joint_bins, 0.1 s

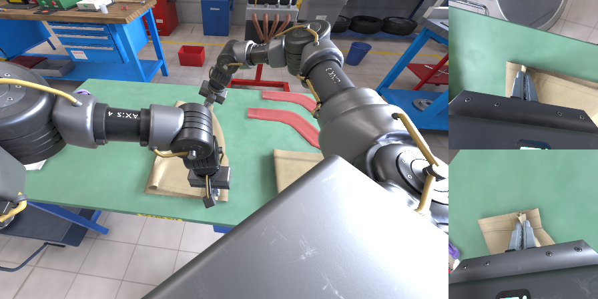R joints 96 40 -116 73 -43 4 -8, 709 -357 829, 43 17 -89, -61 -67 -42, 4. L joints 102 -23 -107 98 -60 9 -10, 317 -151 827, -7 -8 -99, 66 74 -11, 2. Torso joints 651. Base. Head -35 52. Camera 112 -43 1340, 51 -35 -79, -57 -82 0

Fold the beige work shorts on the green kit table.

129 129 128 129 128 128 128 46 127 129 129 128 129 127 128 47 128 128 128 128 128 128
